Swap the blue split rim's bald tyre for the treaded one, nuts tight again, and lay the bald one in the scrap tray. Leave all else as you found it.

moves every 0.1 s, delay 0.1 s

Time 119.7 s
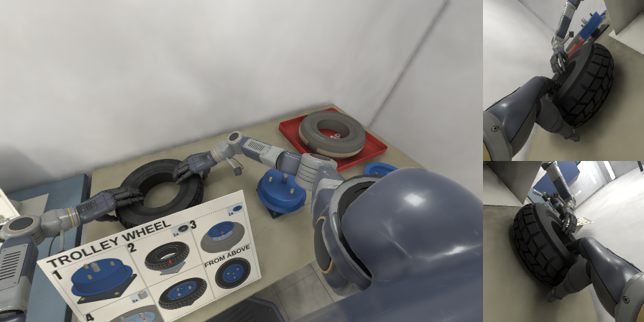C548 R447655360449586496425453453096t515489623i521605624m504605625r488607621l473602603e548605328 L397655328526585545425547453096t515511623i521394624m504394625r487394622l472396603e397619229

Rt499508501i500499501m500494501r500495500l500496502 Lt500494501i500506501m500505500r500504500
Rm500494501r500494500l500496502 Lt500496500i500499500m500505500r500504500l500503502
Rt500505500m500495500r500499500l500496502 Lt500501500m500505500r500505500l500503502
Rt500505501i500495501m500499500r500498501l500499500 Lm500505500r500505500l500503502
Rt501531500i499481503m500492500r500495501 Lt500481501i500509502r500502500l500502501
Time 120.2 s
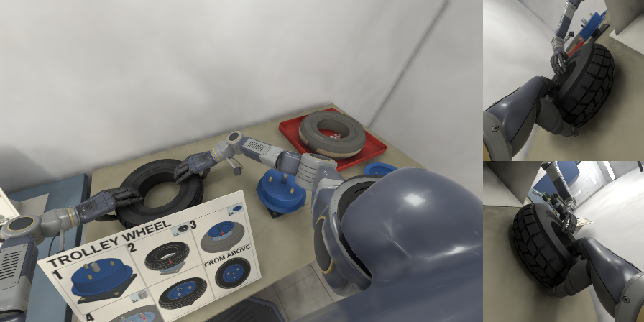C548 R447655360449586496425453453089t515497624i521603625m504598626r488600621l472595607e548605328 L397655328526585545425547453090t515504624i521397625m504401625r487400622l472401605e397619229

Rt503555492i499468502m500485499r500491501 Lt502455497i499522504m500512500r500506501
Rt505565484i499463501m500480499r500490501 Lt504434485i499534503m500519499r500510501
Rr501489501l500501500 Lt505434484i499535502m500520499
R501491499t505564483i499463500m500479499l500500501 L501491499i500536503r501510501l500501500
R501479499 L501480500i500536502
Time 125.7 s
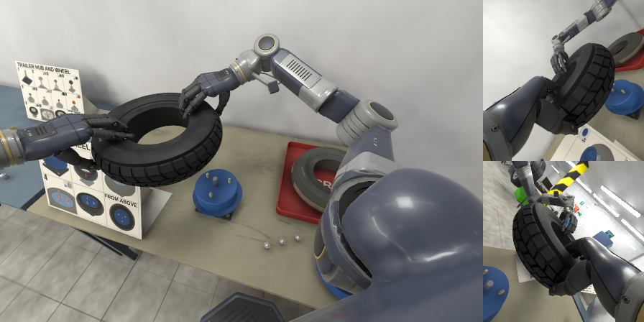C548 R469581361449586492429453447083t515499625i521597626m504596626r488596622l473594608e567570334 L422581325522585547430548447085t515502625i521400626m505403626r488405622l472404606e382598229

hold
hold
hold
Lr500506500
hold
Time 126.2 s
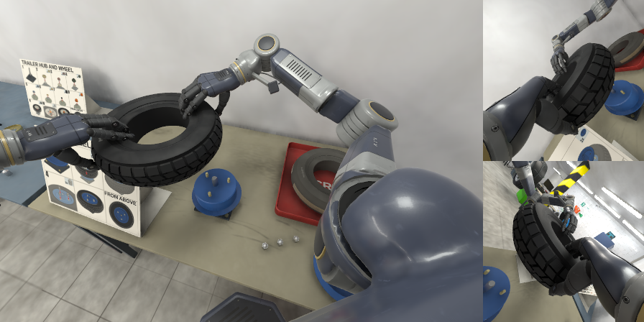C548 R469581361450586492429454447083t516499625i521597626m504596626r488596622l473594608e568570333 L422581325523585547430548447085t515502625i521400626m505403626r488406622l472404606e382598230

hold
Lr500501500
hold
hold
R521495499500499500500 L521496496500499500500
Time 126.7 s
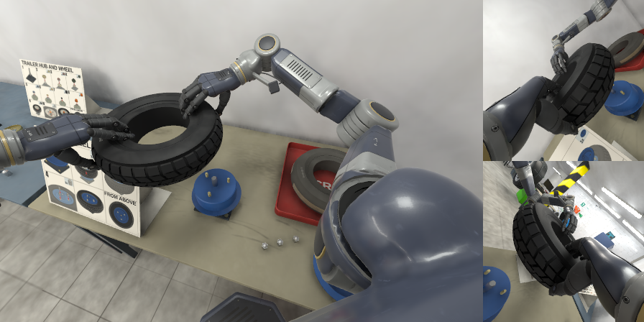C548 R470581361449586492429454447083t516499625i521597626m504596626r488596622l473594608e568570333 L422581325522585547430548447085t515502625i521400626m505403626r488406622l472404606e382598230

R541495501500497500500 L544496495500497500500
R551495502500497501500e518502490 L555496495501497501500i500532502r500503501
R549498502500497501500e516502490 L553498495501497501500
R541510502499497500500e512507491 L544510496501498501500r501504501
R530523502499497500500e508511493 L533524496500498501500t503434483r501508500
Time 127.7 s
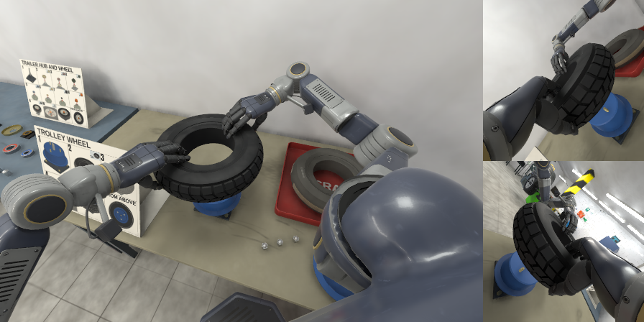C548 R496602363450586489433454442083t516499625i521597626m504596626r488596622l473594608e579582324 L452602324519586548435548441085t515502625i521401626m505403626r488406622l472404606e390611229

R501540498e494517498 L500542497r500508500
R501532498e493514499 L500534497
R501523497e494511500 L500525497
R501510497e496505501 L500511496i500532502r500501500
Re497501502 L500501496r500499500
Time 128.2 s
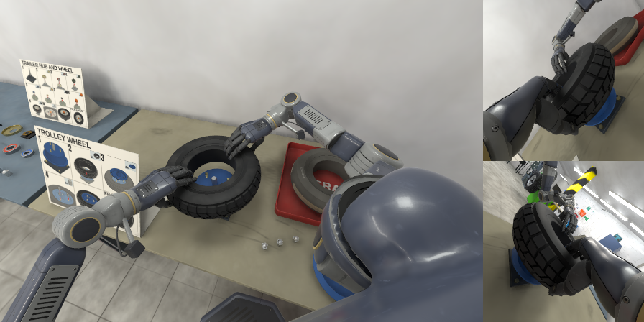C548 R496624363450586489433454442083t516498625i521597626m504596626r488596622l473594608e577592322 L452624324519586548434548442085t515502625i521401626m505403626r488407622l472404606e399622219

hold
Lm499519498r501503500
Lr501506501
Lr500505501
R500495497t501567482 L499496496501501501500r500501500
R500494496 Lr500504500
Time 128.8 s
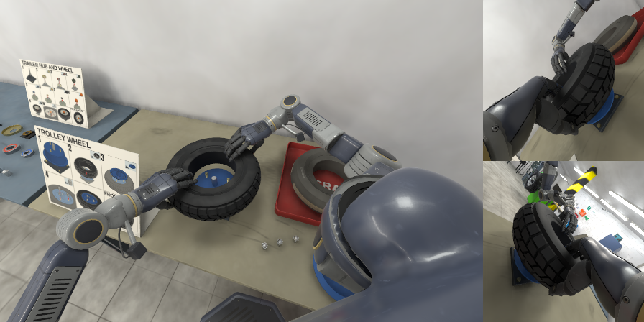C548 R496625363450586489433454442083t516499625i521597626m504596626r488596622l473594608e576593322 L452625324519586548434548442085t515502625i521401626m504403626r488406622l472404606e399623219

L499496496
Lr500501500
Lr500499500
hold
R501499498 L500500497r500501501
R501505497 L500506496i500532502r501504501
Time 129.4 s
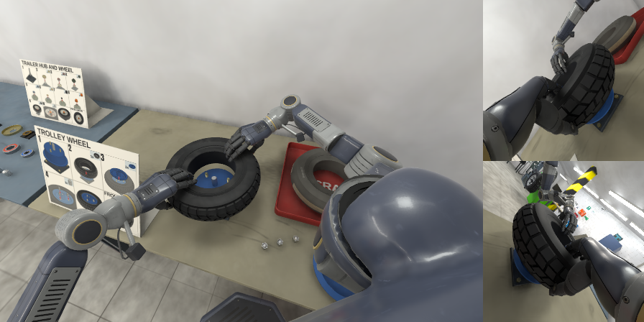C548 R496625363450586489433454442083t515499625i521597626m504596626r488596622l473594608e577593321 L452625324519585548434548442085t515502625i521401626m504403626r487405622l472404606e399623218

R501509497 L500510496r501506501
R501509497e495504502 L500511496r501508500
R501509497e496502502 L500511497
R501510497e496502502 L499511497r500505500
R500510498e494503503 L499511497i500531502r500501500
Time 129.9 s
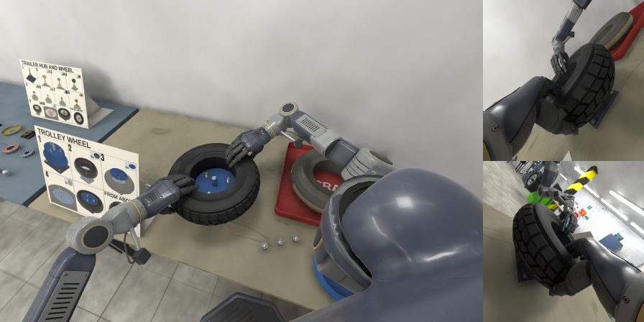C548 R496633363450586489433454442083t515499625i521597626m504596626r488596622l473594608e576595321 L452632324519585549434548442085t516502625i521401626m504403626r488407622l472404606e403626215

R500510498500499500500e494504502 L500511497
R501510498e494504502 L500511497
R501510497e494504501 L500511497
R501509497e495503501 L499510497
R501510497e494503502 L500511497
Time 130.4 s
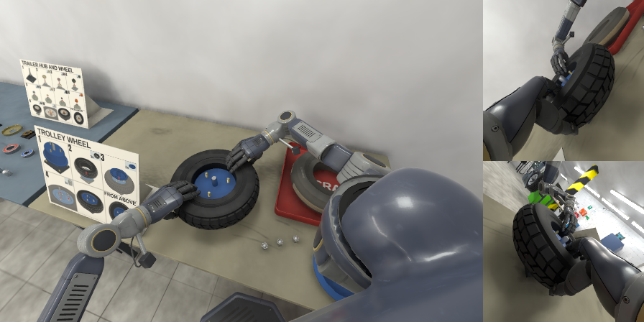C548 R496641363450586489433454442083t515499625i521597626m504596626r488596622l473594608e574599320 L452641324519585548434548442085t515502625i521401626m504403626r488406622l472404606e406628213

R501507498e495503502 L500508497
Re496500503
R500498498
hold
hold
R499502498t500536498i500483502m500490500r501495501l500501500 L499501498500500500500t500464498i501515503m500510499
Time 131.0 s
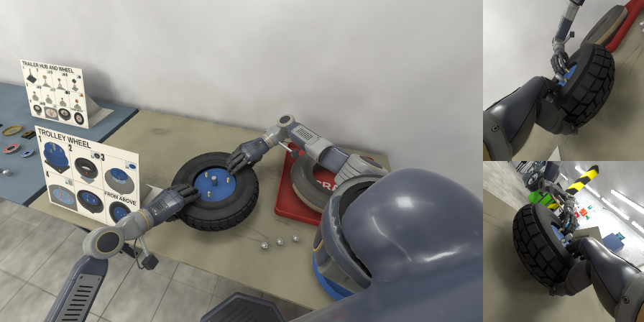C548 R496644363450586489433454442083t514499625i521597626m504596626r487597621l473594608e572600321 L452644324519585549434548442085t515502625i521400626m504403626r488405622l472404606e407629212

Rt500499500i500499500m500499500r500499500l500501500 Lt500501500i500499500m500501500r500501500
Rt500498500i500501500m500501500r500501500 Lt500502500i500498500m500499500r500498500l500498500
Rt500498500i500502500m500503500r500503500l500502499 Lt500503500m500498500r500497500
Rt500498500i500503500m500504500r500505500l500504498 Lt500503500m500497500r500496500l501498499
Rt500495499i500504499m500508500r500510500l500509496 L500501498m500497500r500496500l500497498
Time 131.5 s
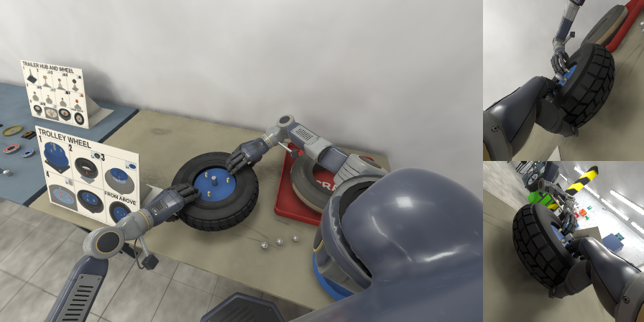C548 R496644363449585489434453442090t515495624i521601625m504599626r487599621l473594608e572600321 L451644325519585549434548442091t515505625i521398626m504400626r487403622l472402605e408629212

Rt500494499i500504499r500508500l499511495 Lm500497500r500496500
Rt500495499i500503499m500504499l499508496 Ll500499500
Ri501504499m500501499r500501500l499505497 Lm500499500
Rt501499500 Lr500501500
Lr500501500l500499500
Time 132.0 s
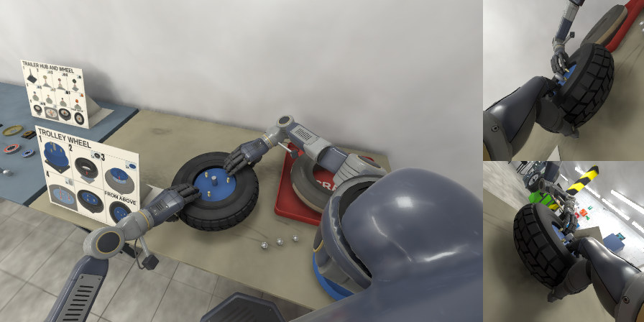C548 R496645363450586488433453442096t515489623i521606624m504606625r487608621l472604602e571600321 L452644324519585549434548442095t515507624i520398625m504397626r487399622l472400604e408629212

Rr500499500 Li501502500
hold
Rt500499500l500499501
Ri500501500
Rl500500501
Li501502500
Ri500499500
hold
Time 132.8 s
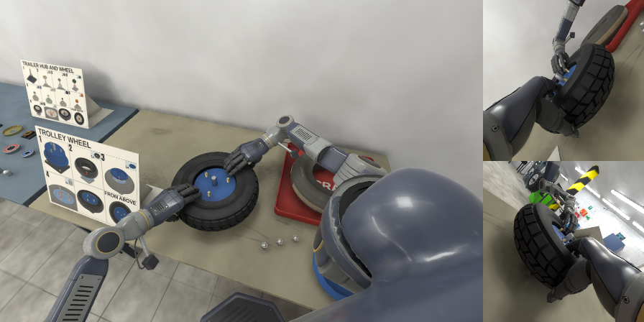C548 R496645363450586488433453442096t515488623i521607624m504606625r487607621l472603603e571600321 L452644324519585549434548442094t515507625i520399626m504397626r487400622l472400605e408629212

Li502502500
hold
hold
hold
hold
hold
hold
hold
hold
hold
Li501501500
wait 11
Li500501500
hold
hold
hold
hold
hold
Li501501499
hold
Li502501499
R500491499 L499493498i502501499
R500478499 L499481498i502501499e488492506
R500465499e508486503 L499466498500500501500i501500499
R500455498e510481504 L499456498t500503499i500495498m500498500r500494500l500497498
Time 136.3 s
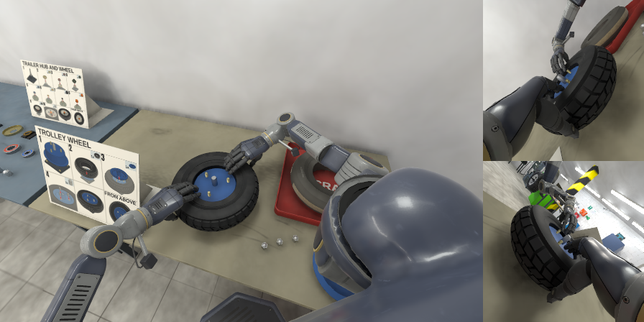C548 R496641363450586489433454442096t515488623i521606624m504606625r487607621l472603603e573599321 L452641324519585548434548442092t515507624i522403627m504397626r487400622l472400605e406628213

R502450497e511481502 L501451496t500504499i499492498m500497500l500493496
R503450494e511481501 L503450493l499494497
R509459484e517487493 L509458484t500503499i500493497r500498500
R517472470e525497480 L518473470l499500500
R518485469e523502478 L518486469
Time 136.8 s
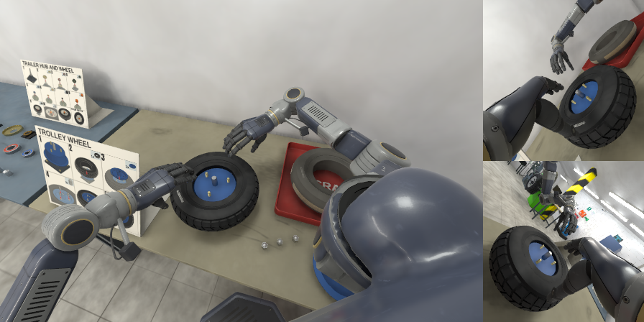C548 R499616360450586489433454442096t515488623i521606624m504606625r487607621l472603603e580589321 L453616321518586548434547442096t515511623i521398625m504394626r487394622l472394601e396620220

R509494482 L509494483i500496499
Lm500500499
R498501501
hold
hold
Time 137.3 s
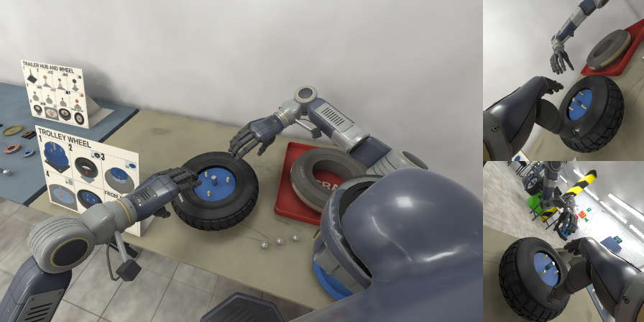C548 R503612353450586489433454442096t515488623i521606624m504606625r487607621l472603603e586590315 L458612314519586548434547442096t515512623i521396625m504394625r487393622l471395602e397621218

L501499497
R501499498 L502500497
hold
hold
hold
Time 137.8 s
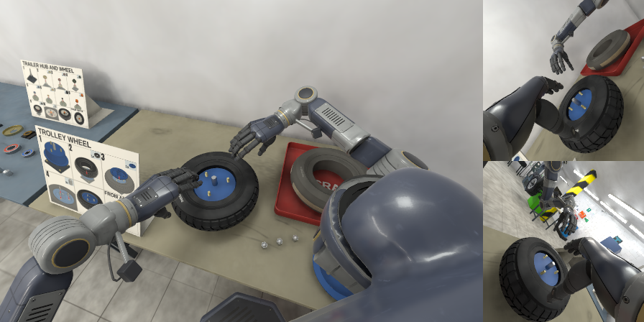C548 R503612353450586489433453442096t515488623i521606624m504606625r487607621l472603603e586590315 L458613313519586548434547442096t515512623i521395625m504394625r487393622l471395602e397621218

hold
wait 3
B501502497
B502508489
B504517478
B507525468
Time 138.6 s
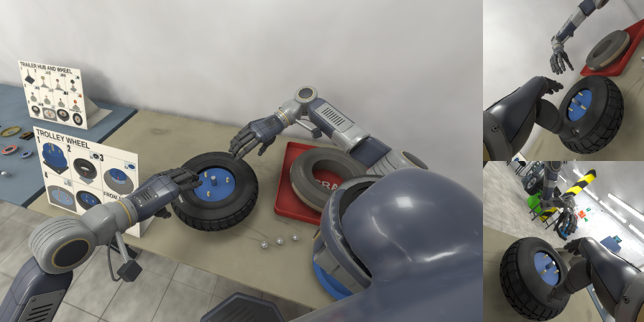C548 R503613353450586488434453442096t515488623i521606624m504606625r487607621l472603603e586590315 L458613313518586548434547442096t515512623i521395625m504394625r487393622l471395602e396621218

B510533458
B512539449
B514545441
B516550435
B517554429
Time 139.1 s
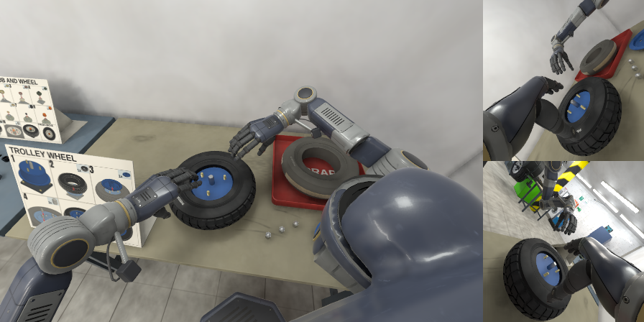C548 R503612353450586489433454442096t515488623i521606624m504606625r487607621l472603603e586590315 L458613313519586548434547442096t515512623i521395625m504394625r487393622l471395602e397621218

B519557425
B520559422
B520560421
B519559421
B519558424
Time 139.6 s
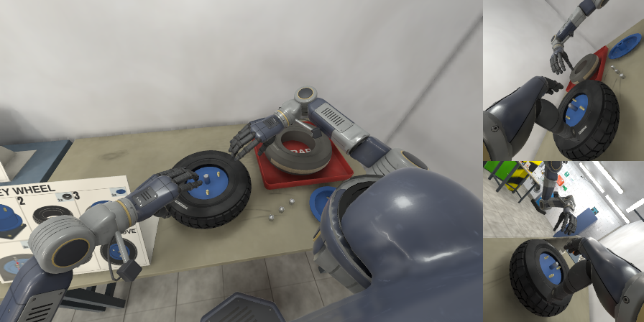C548 R503612353450586489433454442096t515488623i521606624m504606625r487607621l472603603e586590312 L458613314519586548434547442096t515512623i521395625m504394625r487393622l471395602e393621221

B518555427
B517551432
B515547438
B513542446
B510535454
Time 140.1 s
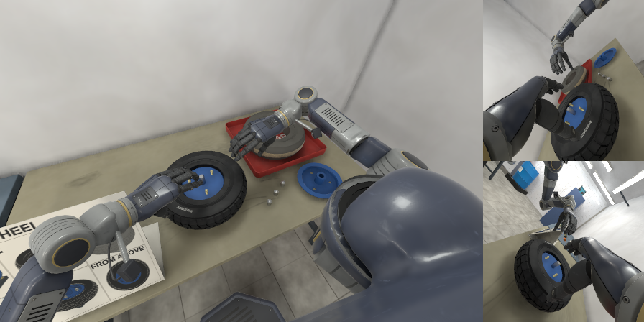C548 R503612353450586489433454442096t515488623i521606624m504606625r487607621l472603603e586590313 L458613314519585548434547442096t515512623i521395625m504394625r487393622l471395602e395621220

B508527464
B506520474
B503512485
hold
hold
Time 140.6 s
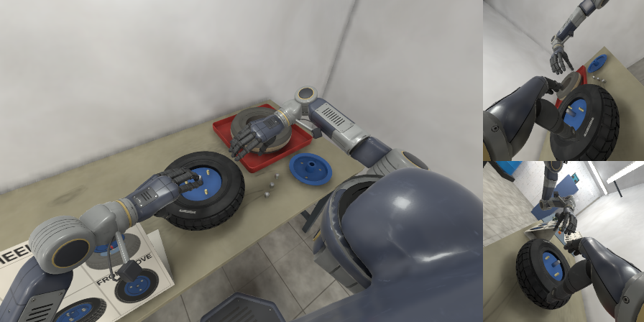C548 R503612353450586489433454442096t515488623i521606624m504606625r487607621l472603603e587590315 L458613313519585548434547442096t515512623i521395625m504394625r487393622l471395602e398621218

B500500500
hold
hold
hold
hold
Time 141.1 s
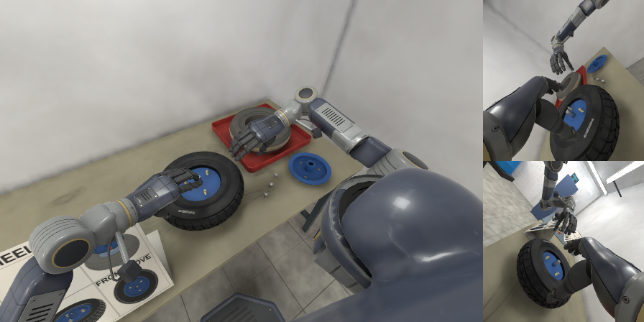C548 R503612353450586488433453442096t515488623i521606624m504606625r487607621l472603603e586590315 L458613313519586548434547442096t515512623i521395625m504394625r487393622l471395602e397621218

hold
hold
hold
hold
hold
R515500505501507497500 L498477498
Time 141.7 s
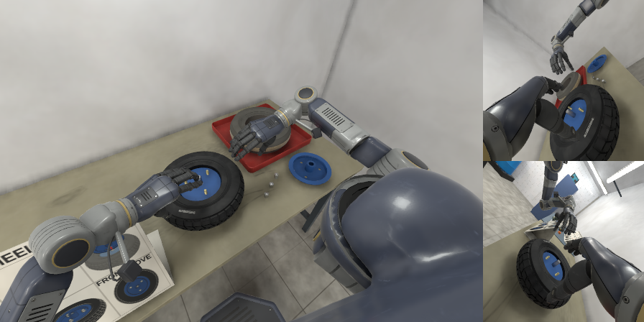C548 R503612353450586489433453442096t515488623i521606624m504606625r487607621l472603603e586590315 L458613313519586548434547442096t515512623i521395625m504394625r487393622l471395602e397621218

R531501511502514493500 L497454498
R538501513501517492500e521490479 L496445497
R537502513501517492500e519489480 L493446496
R536502513500517492500e516490482 L485449493500501500500
R535501513500517492500e513490485 L475455490500502500500
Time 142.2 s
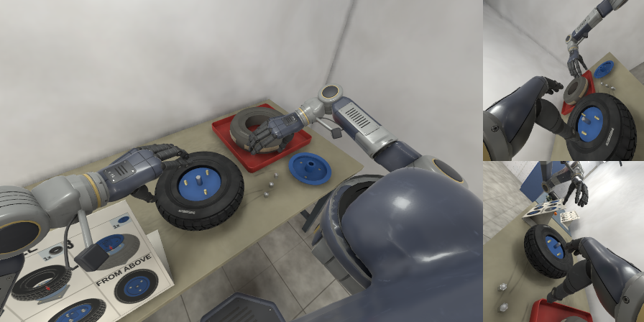C548 R520614360460592502415464461096t515488623i521606624m504606625r487607621l472603603e594586306 L455588312518586548433547442096t515512623i521395625m504394625r487393622l471395602e387608230

R534501514499516491500e511490486 L462471487500502500500
R534501513499516492500e510489487 L453487483500503500500
R534501513498517492500e509488489 L449496482500503499500
R535502514497517492500e507489491 L448499482500503500500
R534502515497517493500e506488493 L447501482500503500500
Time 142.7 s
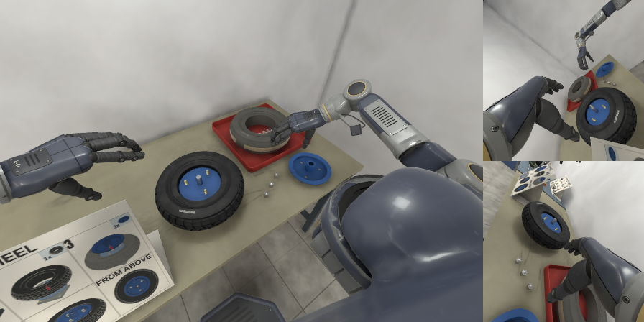C548 R540615369476597509403477492096t515488623i521606624m504606625r487607621l472603603e601581298 L433577305521585547431547445096t515512623i521395625m504394625r487393622l471395602e381602222

R534502515497517493500e505488494 L447501482500503500500
R534501514496517493500e504487496 L447501482500503500500
R534501514496517493500 L447501482499503501500
R534502515496517493500 L448501482499503501500
R534505514495516494500 L449502482500503500500e495491491
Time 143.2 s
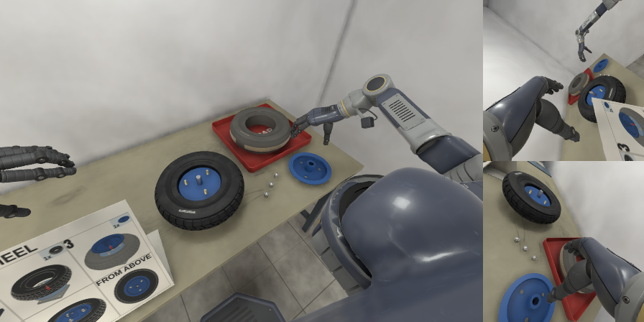C548 R560616377492599507404490525096t515488623i521606624m504606625r487607621l472603603e604574296 L404577295524585546428547450096t515512623i521395625m504394625r487393622l471395602e381603212

R531516513495515495500 L451511484500502500500e497493491
R526530511496513496500 L458517486499502501500
R515542507497508498500e496514503 L476513491
R506550503499503499500e495520502 L493505496
R502553500e493526502
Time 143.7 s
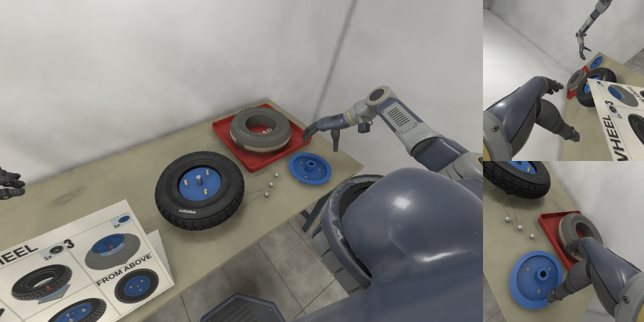C548 R573629383499600500411499545096t515488623i521606624m504606625r487607621l472603603e603576298 L385582289526585545426547452096t515512623i521395625m504394625r487393622l471395602e380601208

R501550498e492526502
R500530498 L500500499
R499509499
hold
hold
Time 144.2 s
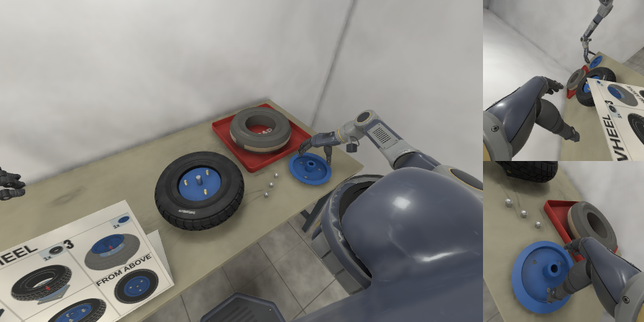C548 R573649383499600500411500546096t515488623i521606624m504606625r487607621l472603603e599585299 L384583289525586545426547452096t515512623i521395625m504394625r487393622l471395602e380601208

hold
hold
L500500500
R500499500
hold
L500499499
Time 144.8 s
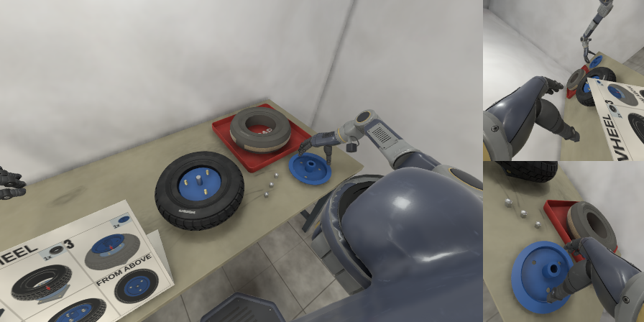C548 R573649383500600500411500546096t515488623i521606624m504606625r487607621l472603603e600585299 L384583289525586545426547452096t515512623i521395625m504394625r487393622l471395602e380601208

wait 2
L500500499
hold
R500500499
Rr500494501l500501500
Ri501500500m501500500r501465498l501483506
Ri502500500m502500500r502438473l505452500
Rr502443452l507437474
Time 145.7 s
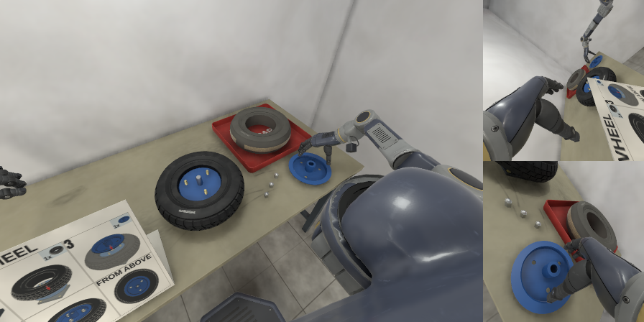C548 R573649383500600500411500546096t515488623i522606624m505606625r488586622l473594607e599586299 L384583289525586545426547452096t515512623i521395625m504394625r487393622l471395602e380601208

Rr502469449l505454453
Rr501493469
Rl501499481
Rr500500497l500501494
hold
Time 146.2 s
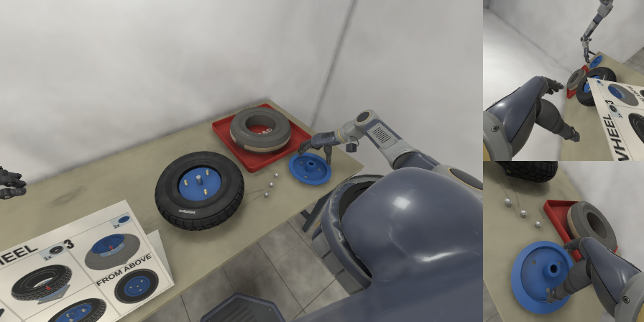C548 R573649383500600500411500546096t515487623i523606624m506606625r490540567l478539562e599586299 L384583289525586545426547452096t515512623i521395625m504394625r487393622l471395602e380601208

Rr500500499l500501497
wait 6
R499508498500502500500t500503501i501496502m500497500
R498517497500503499500t500511502i501484502m500489500
R498519497t500512501i500484501m500488500
R499515498t500511501m500488500
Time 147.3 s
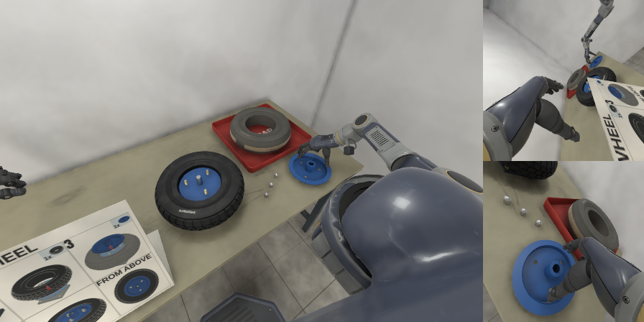C548 R573652383500600500412500547096t515489623i524604625m506604625r490540566l478539560e599588298 L384583289525586545426547452096t515512623i521395625m504394625r487393622l471395602e380601208

R500513499t500510499i500492499m500488500
R500512499t499511500i500495500m500488500
R500507499t500511500i500494500m500495500
R500502499t500505500i500496500m500495500
Rt500499500i500499500m500499500
